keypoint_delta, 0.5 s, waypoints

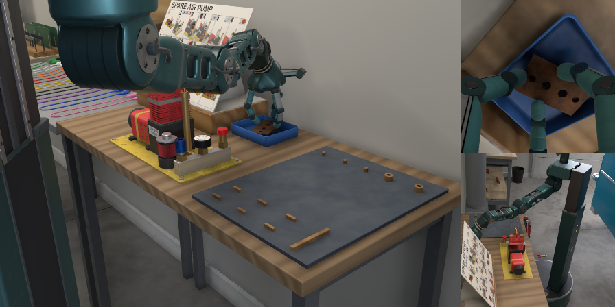R 93 428 1305, 9 98 15, -54 18 -82, 44, tips 0 -23 153, 29 16 156, -30 17 156. Base. Camera 468, -1 38 93, 100 3 0

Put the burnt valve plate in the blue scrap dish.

R501514498498502484509497512t500499500i486493496m513493496 B500500500
